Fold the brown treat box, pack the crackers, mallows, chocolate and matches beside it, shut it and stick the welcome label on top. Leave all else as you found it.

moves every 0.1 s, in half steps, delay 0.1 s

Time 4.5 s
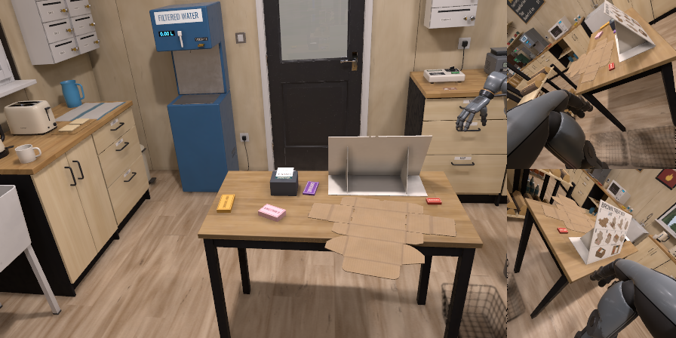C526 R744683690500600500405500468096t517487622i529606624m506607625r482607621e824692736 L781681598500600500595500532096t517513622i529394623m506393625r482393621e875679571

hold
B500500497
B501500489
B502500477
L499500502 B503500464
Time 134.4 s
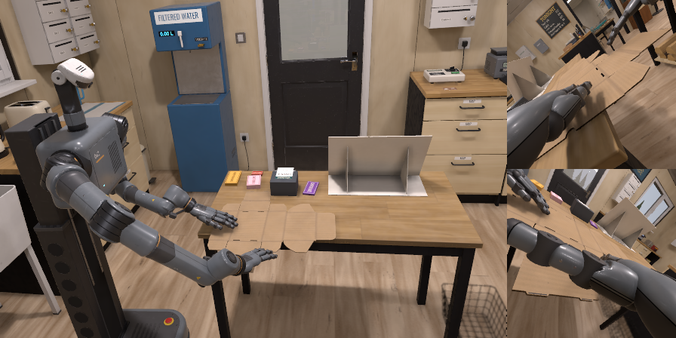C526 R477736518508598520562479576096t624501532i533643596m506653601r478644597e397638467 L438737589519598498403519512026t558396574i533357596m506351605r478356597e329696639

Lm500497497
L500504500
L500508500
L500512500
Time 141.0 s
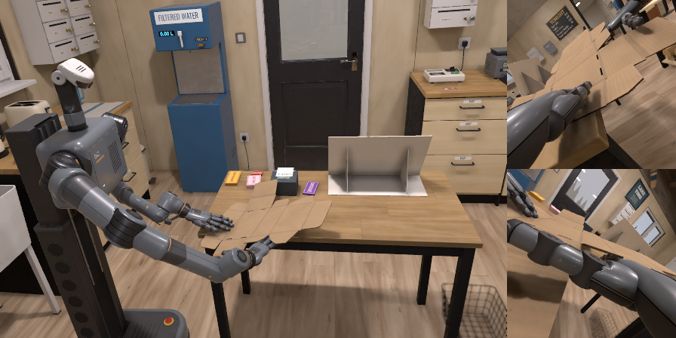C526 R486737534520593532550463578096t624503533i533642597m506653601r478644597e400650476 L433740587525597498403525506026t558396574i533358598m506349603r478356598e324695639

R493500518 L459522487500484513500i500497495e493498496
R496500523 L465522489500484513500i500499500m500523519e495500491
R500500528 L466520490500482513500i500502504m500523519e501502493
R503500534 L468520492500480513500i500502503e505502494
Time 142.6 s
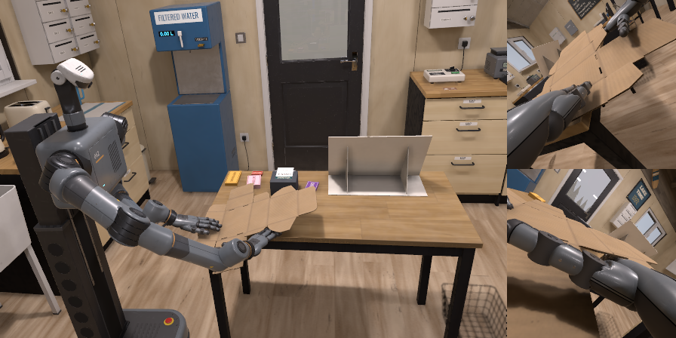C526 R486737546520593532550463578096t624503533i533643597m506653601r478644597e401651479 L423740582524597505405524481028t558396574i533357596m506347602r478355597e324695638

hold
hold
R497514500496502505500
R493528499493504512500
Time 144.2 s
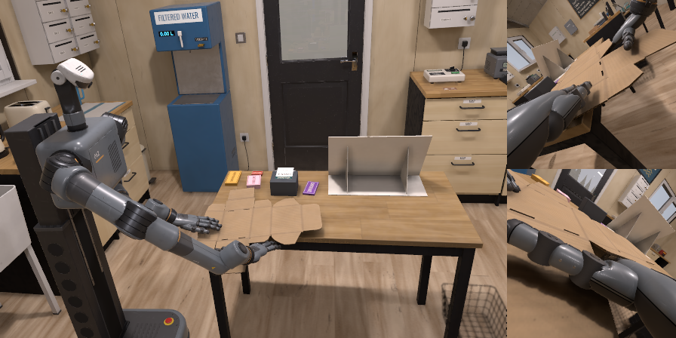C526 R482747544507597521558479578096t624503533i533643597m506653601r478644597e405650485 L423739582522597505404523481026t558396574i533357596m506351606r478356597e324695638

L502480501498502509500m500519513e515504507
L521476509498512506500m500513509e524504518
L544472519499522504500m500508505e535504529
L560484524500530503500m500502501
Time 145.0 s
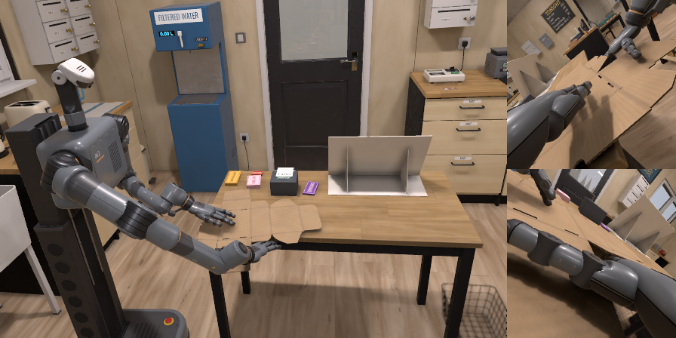C526 R482747544507598521558479579096t624503533i533643597m506653601r478644597e405650485 L438734588518598499402518507023t558396574i533357596m506357612r478356597e336696648

L502508501m500493493
L500502500500500500500m500496495
Lm500497496
L500500500500498500500
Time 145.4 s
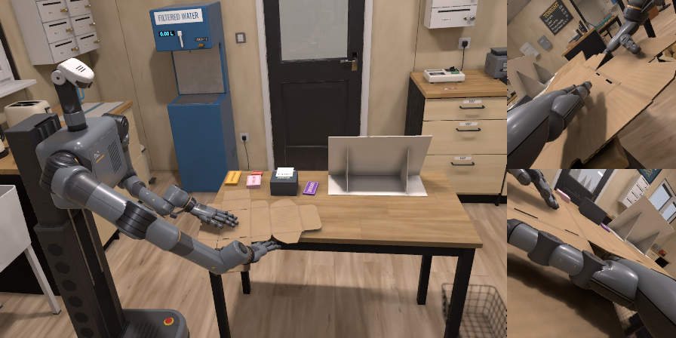C526 R482747544507597521558479579096t624503533i533643597m506653601r478644597e405650485 L439736589519598499402519508027t558396574i533357596m506348603r478356597e337695650

L497508497500490500500
L495516496500482500500
L495516496500486500500
L497514500500494500500
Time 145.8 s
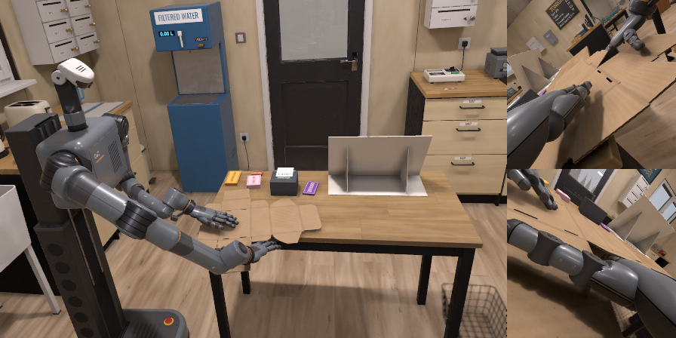C526 R482747544507597521558479579096t624503533i533643597m506653601r478644597e405650485 L438738588519598500402519500028t558396574i533357596m506347601r478356597e336696646

L499514502
L499514502
R500500500 L500516500499504502500m500502503
L501518498500508503500m500503504
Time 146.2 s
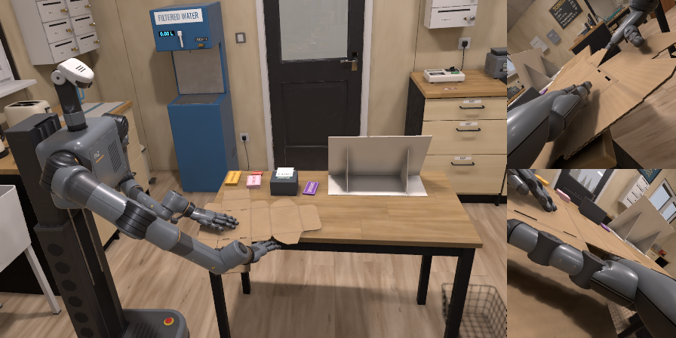C526 R482747544507597521558479578096t624503533i533643597m506653601r478644597e405650485 L438740588520598500402520499029t558396574i533357596m506345599r478355596e335697645

L500518497502512504500m500504505
L501520496501514506500i500502502m500504505
L502520494499516507500i500503503r500502503
L501522496501516508500m500506507
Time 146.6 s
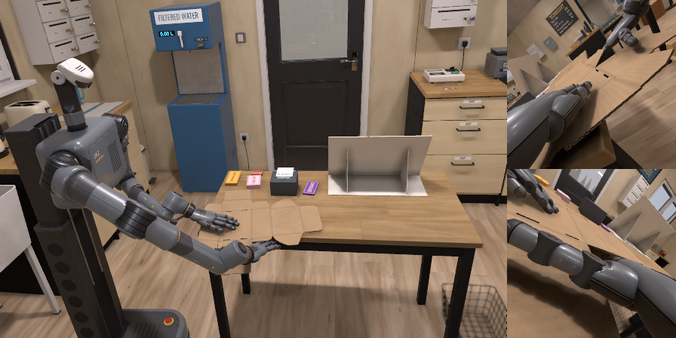C526 R482747544507597521558479579096t624503533i533643597m506653601r478644597e405650485 L439741588523597499403523506031t558396574i534355593m506343597r478354594e335696647

L499522494i500503504r500504505
L498522496499504510500i500502504m500507509r500503504
Lm500508510
Li499505507m500509510r501504505
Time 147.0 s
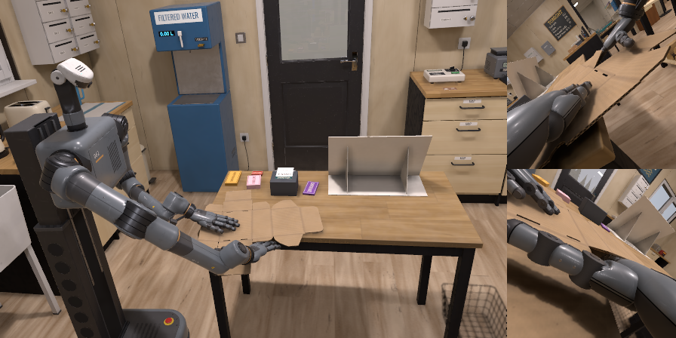C526 R482747544507597521558479578096t624503533i533642597m506653601r478644597e405650485 L439742588524597498403524509031t558396574i534354593m506343596r478353594e336696648

Li499506507m500512513
Li499506507m500512513r501505506
R504500501500498500500 Li499506507
R514496502504488495500 L495526496i499506506m500511512r501505506
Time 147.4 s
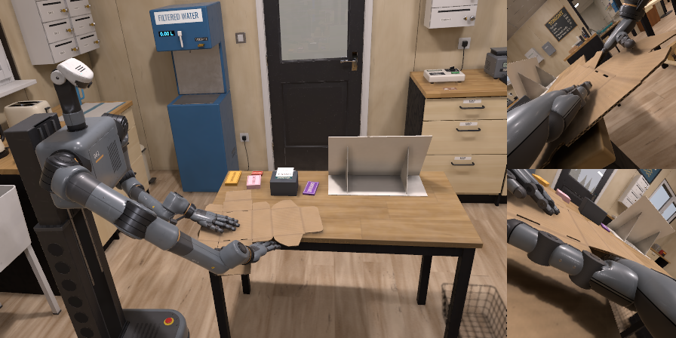C526 R482747544507597521558479579096t624503533i533642597m506653601r478644597e405650485 L439742588525597497404525509030t558396574i534356595m506344598r478354595e336696648

R527488502508476491500 Lm500512513r501506506
R535480505512478489500 L494528498m500513513
R534476513516484487500 Lm500513514r501506507
R516468518516486484500 L494528498i499506507m500514514r501507508
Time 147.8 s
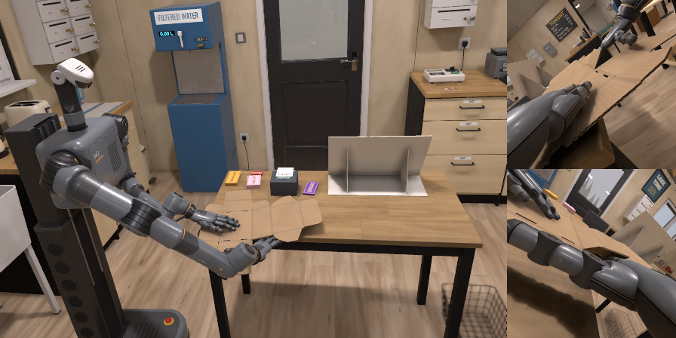C526 R487744545510595529545470584096t624503533i533640600m506652602r478644597e407652491 L440742588526597497404526509030t558396574i533356595m506345598r478354595e335696648

R499458520514486486500
R484454516509482492500 L491528498m500515515r501508508
R474456512503478497500 L491530498i499507507r501508508
R465462510497476500500 Li499507507m500515515r501508508
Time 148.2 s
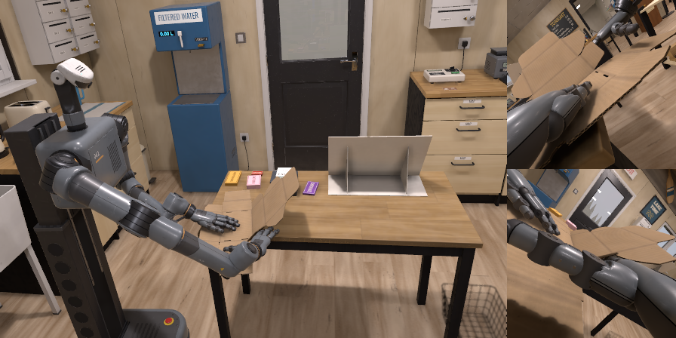C526 R486736547514592537532461586096t624503533i533637603m506652601r478644597e406652490 L440742588527596498404527508029t558396574i533356595m506345599r478355596e335696648

R457472508496474502500 Li499507507
R451488509497478500500 Li499507507m500516516r501508509
R448504509500482500500 Li499507508m500516516
R451516509499486502500
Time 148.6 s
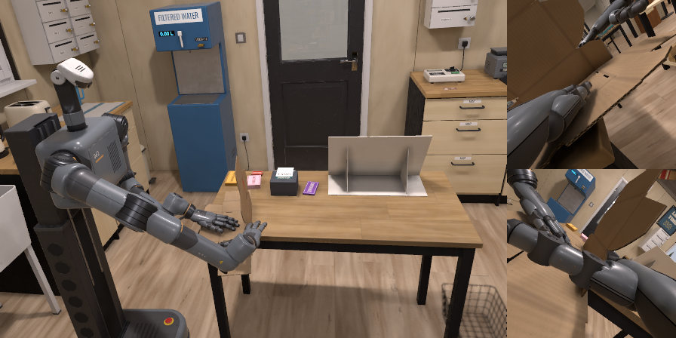C526 R477732549508593537518463591096t624503533i533641598m506652601r478644597e407644485 L440742587527596497404527509028t558396574i533357596m506346600r478356597e335696648

R458522509496488502500e498492493 Lm500517516
R469524506494492498500e498494493
R477522502495496493500
R484518500 L493532499
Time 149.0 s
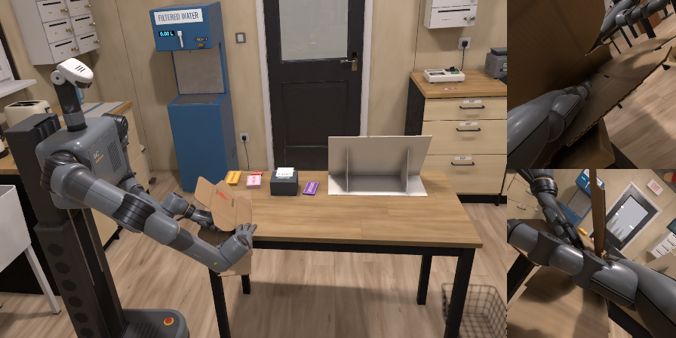C526 R470735550506593535513464593096t624503533i533643596m506652601r478644597e406643482 L440742587527596497404527509028t558396574i533358597m506346600r478356597e335696648

R490512502 Li499506506m500517516r501507507
R506498502499496502500
R524486499499496504500
R542482493500502503500 Li499505505
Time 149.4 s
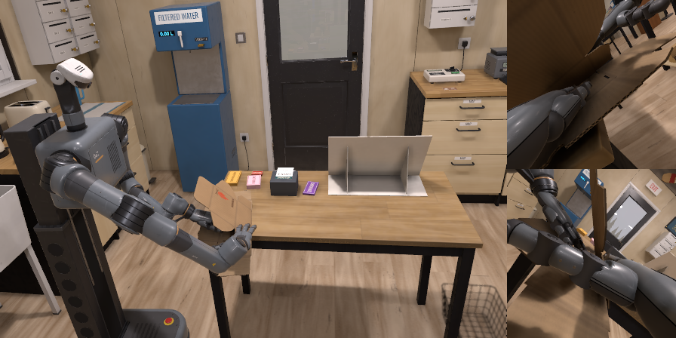C526 R470734550506593536513464592096t624502533i533644595m506652601r478644597e406643481 L440741587528596497404528509027t558396574i533358597m506347601r478357598e335696648

R554486488503510500500 Lr501506506
R557498482501516498500
R553510474500522500500
R538522448500528500500 Li499504505m500518516
